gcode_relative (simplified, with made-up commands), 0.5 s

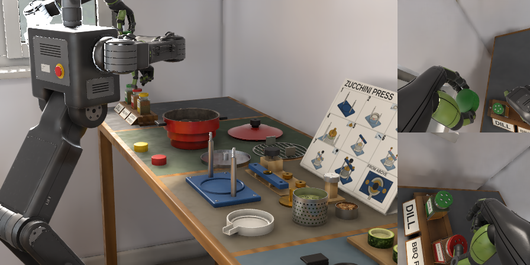R 480 223 110, 0 0 -100, 92 38 0, 33, tips 17 13 108, 16 78 108, 6 43 74, -10 40 66, -21 39 59. L 485 309 331, 0 0 -100, -97 -25 0, 39, tips 15 -18 124, 24 -72 125, 6 -72 125, -10 -43 56, -22 -42 51. Base. Camera -1132 -1718 611, 68 68 -27, 70 -71 -1

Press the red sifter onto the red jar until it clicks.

T1 G91 G1 X-0.2 Y-0.6 Z-0.8 A0.0 B0.0 C0.0 S29.0
T1 M100 (thumb) -1.9 4.3 -1.5
T2 G91 G1 X-0.1 Y0.0 Z0.0 A0.0 B0.0 C0.0 S24.0
